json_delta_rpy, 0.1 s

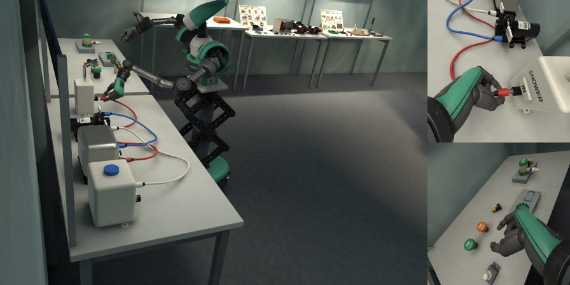R 481 -372 224, 67 42 -62, 33 -91 -26, 21, tips 15 22 125, 15 72 125, 6 44 74, -10 40 66, -22 39 59. L 695 239 74, 70 -17 -69, 11 -94 33, 6, tips 14 -33 124, 15 -63 126, 7 -45 62, -10 -43 55, -22 -43 50. Base. Camera 1024 2211 918, -41 -78 -47, -91 40 13

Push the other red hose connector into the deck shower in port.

{"right": {"grip": 0.22}, "left": {"position": {"x": 3.0, "y": -1.3, "z": 0.2}, "rotation": {"roll": 0.8, "pitch": -0.1, "yaw": 0.0}, "grip": 0.00}}
